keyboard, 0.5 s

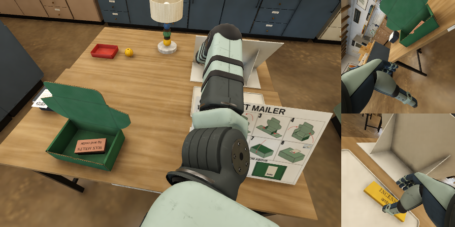R 243 591 482, 23 97 -1, -5 0 -100, 62, tips 13 2 105, 17 77 106, 3 77 105, -11 78 102. L -407 503 -60, -10 99 2, 42 7 -90, 81, tips 13 11 103, 18 -89 104, 3 -89 105, -10 -90 102. Base. Head -61 53. Camera 665, 0 80 60, 100 0 0

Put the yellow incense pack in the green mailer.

R> d5 f30 w5 index 0 1 0 middle 0 2 0
